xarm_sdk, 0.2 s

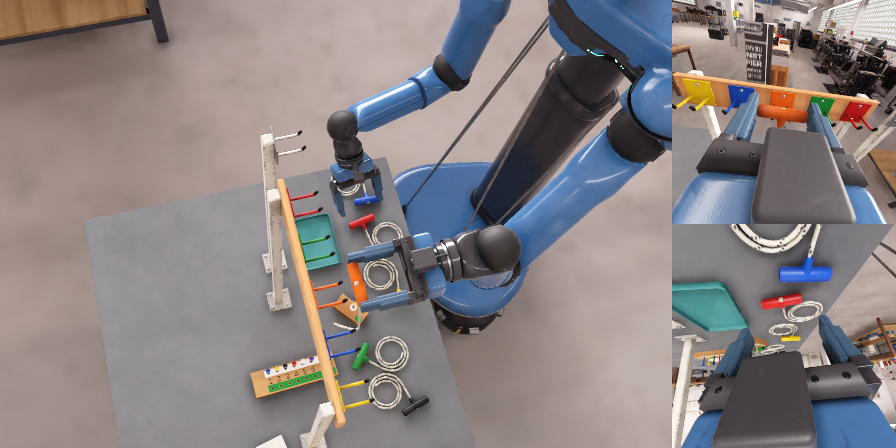R 435 -102 81, 9 57 -82, -99 15 0, 94. L 699 178 692, 94 -34 -4, -35 -94 -4, 69. Base. Camera 969 379 1804, -24 -25 -94, -82 57 6
right.set_servo_cartesian([435.1, -101.6, 80.9, 179.9, 35.1, -98.9])
right.set_gripper_position(850)
left.set_servo_cartesian([699.2, 178.4, 692.1, -132.5, -86.9, -67.7])
left.set_gripper_position(623)
base.move(0.0, 0.0, 0.0)

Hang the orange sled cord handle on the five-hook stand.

right.set_servo_cartesian([435.0, -101.7, 80.9, 179.9, 35.1, -99.0])
left.set_servo_cartesian([727.5, 167.9, 690.0, -130.1, -87.0, -70.1])
left.set_gripper_position(524)
base.move(0.0, 0.1, 0.0)
